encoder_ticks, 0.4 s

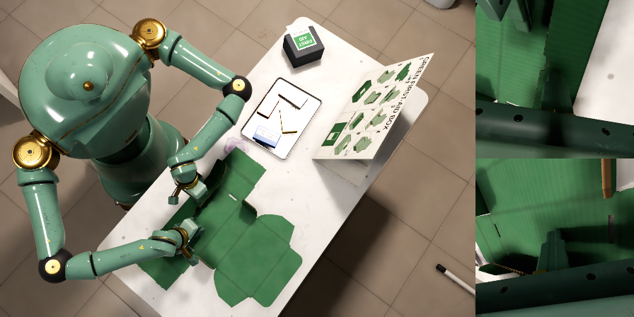R joints 96 42 -93 98 -105 59 -141, 581 -104 756, 15 49 -86, 1 -87 -50, 0. L joints 99 14 -92 105 92 -94 30, 510 -37 783, 28 -18 -94, -96 1 -29, 0. Torso joints 162. Base. Camera 794 -153 2093, -19 23 -95, 78 62 -1
3142,2528,985,3165,849,2722,441,0,3179,2205,998,3248,3100,978,2390,0,162,0,0,2048

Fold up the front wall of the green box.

3213,2498,954,3140,846,2829,419,40,3156,2200,994,3221,3085,994,2366,0,161,0,0,2048
